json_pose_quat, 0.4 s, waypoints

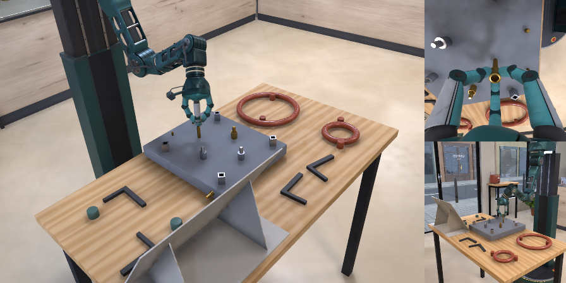R 492 -1 121, 0 0 -100, -70 71 0, 15, tips 0 -16 151, 13 8 151, -13 8 150. Base. Camera 1317 -761 809, -58 58 -57, 73 68 -5
{"arm": {"position": [0.492, -0.001, 0.121], "rotation": [0.002, 0.379, -0.925, 0.001], "gripper": 0.015, "thumb": [0.000, -0.016, 0.151], "index": [0.013, 0.008, 0.151], "middle": [-0.013, 0.008, 0.150]}, "base": [0.000, 0.000, 0.000]}

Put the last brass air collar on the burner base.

{"arm": {"position": [0.491, -0.002, 0.118], "rotation": [-0.003, 0.379, -0.925, -0.003], "gripper": 0.000, "thumb": [0.000, 0.006, 0.138], "index": [-0.015, -0.009, 0.129], "middle": [0.014, -0.008, 0.130]}}
